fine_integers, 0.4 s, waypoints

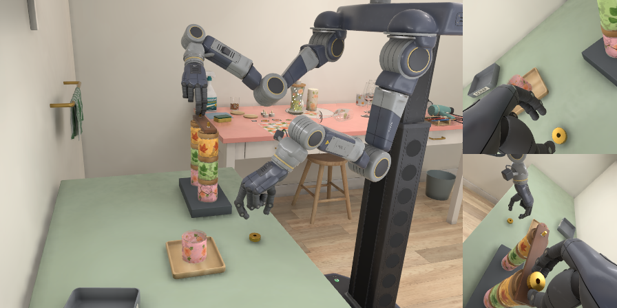R 579 -65 1078, 0 0 -100, 14 99 0, 22, tips 14 28 124, 24 65 125, 7 65 125, -10 42 56, -22 42 51. L 505 266 885, -2 -4 -100, -100 2 2, 40, tips 15 -19 124, 24 -74 126, 6 -74 125, -10 -41 66, -21 -39 59. Base. Camera 838 1118 1344, -28 -91 -32, -96 28 3
57932,-6550,107757,2220,31294,62,2221,1423,2785,12433,2380,6473,12545,678,6537,12461,-1037,4247,5566,-2186,4154,5085,50550,26644,88487,21713,-22127,137,4029,1524,-1882,12442,2378,-7414,12559,628,-7408,12537,-958,-4070,6564,-2111,-3943,5900,0,0,0

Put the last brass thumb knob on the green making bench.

57657,-7014,109419,2486,31294,22,716,1463,4229,12047,2286,5897,12329,649,5966,12241,-1061,4276,5536,-2143,4150,5081,50953,25265,90487,21711,-22125,135,5803,1524,-982,12442,2378,-8314,12559,628,-8308,12537,-961,-4089,6510,-2177,-3950,5852,1,1,-2
